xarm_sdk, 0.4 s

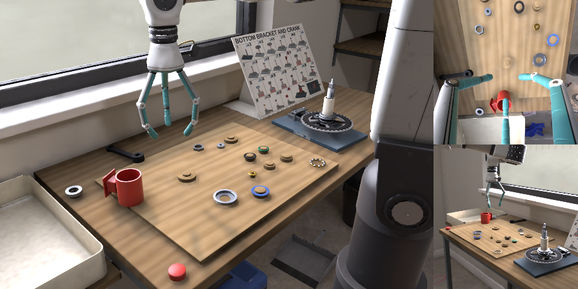R 473 -242 161, -1 0 -100, -55 83 1, 70, tips 0 -41 199, 36 21 199, -35 21 199. Base. Camera 76 456 532, 33 -82 -46, -93 -37 0
arm.set_servo_cartesian([472.9, -242.1, 161.0, 179.6, -0.3, -146.4])
arm.set_gripper_position(338)
arm.move_thumb(0.0, -41.2, 199.3)
arm.move_index(35.9, 20.6, 199.3)
arm.move_middle(-35.3, 20.8, 199.2)
base.move(0.0, 0.0, 0.0)

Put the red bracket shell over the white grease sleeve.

arm.set_servo_cartesian([520.7, -149.5, 132.8, 180.0, 0.2, -147.9])
arm.set_gripper_position(341)
arm.move_thumb(0.0, -41.9, 199.0)
arm.move_index(35.6, 20.6, 199.3)
arm.move_middle(-35.3, 20.4, 199.2)
base.move(0.1, 0.0, 0.0)
